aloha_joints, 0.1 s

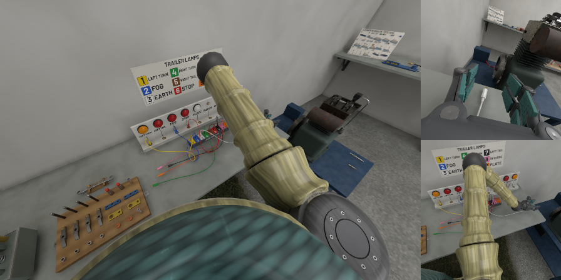R joints 102 3 -39 102 -123 -35 18, 619 -782 71, 16 -93 -34, -99 -17 0, 62. Torso joints 699. Base. Head -26 49. Camera 121 -35 745, 59 -29 -76, -44 -90 0
[1.784, 0.049, -0.684, 1.786, -2.145, -0.611, 0.317, 0.55, 0.699, 0.000, 0.000, 0.000, -0.455, 0.855]

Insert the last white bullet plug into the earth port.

[1.779, 0.048, -0.686, 1.786, -2.154, -0.613, 0.315, 0.55, 0.699, 0.000, 0.000, 0.000, -0.452, 0.855]
